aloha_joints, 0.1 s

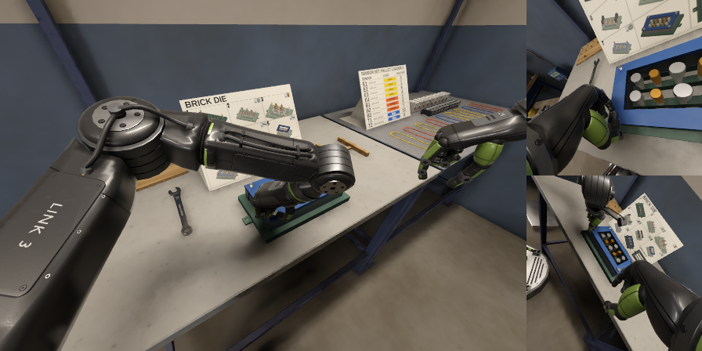R joints 100 77 -67 97 119 -92 -32, 401 -357 201, 0 0 -100, 50 87 0, 19, tips 15 23 124, 15 71 126, 7 43 74, -10 40 66, -21 40 60. L joints 110 -4 -101 92 92 -110 150, 415 -28 65, 0 0 -100, -51 -86 0, 6, tips 18 -32 106, 18 -63 108, 6 -43 74, -10 -40 66, -22 -40 59. Torso joints 308. Base. Camera 108 -3 439, 78 0 -62, 0 -100 0
[1.916, -0.064, -1.771, 1.611, 1.604, -1.915, 2.620, 0.06, 0.018, -0.032, 0.106, 0.018, -0.063, 0.108, 0.006, -0.043, 0.074, -0.010, -0.040, 0.066, -0.022, -0.040, 0.059, 1.749, 1.350, -1.169, 1.686, 2.072, -1.603, -0.555, 0.20, 0.015, 0.023, 0.124, 0.015, 0.071, 0.126, 0.007, 0.043, 0.074, -0.010, 0.040, 0.066, -0.021, 0.040, 0.060, 0.308, 0.000, 0.000, 0.000]

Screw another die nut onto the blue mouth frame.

[1.913, -0.033, -1.756, 1.677, 1.537, -1.889, 2.528, 0.05, 0.018, -0.032, 0.106, 0.018, -0.060, 0.107, 0.006, -0.044, 0.074, -0.010, -0.040, 0.065, -0.022, -0.040, 0.060, 1.750, 1.350, -1.169, 1.686, 2.072, -1.604, -0.554, 0.20, 0.015, 0.023, 0.124, 0.016, 0.071, 0.125, 0.007, 0.043, 0.074, -0.010, 0.040, 0.065, -0.021, 0.040, 0.060, 0.308, 0.000, 0.000, 0.000]
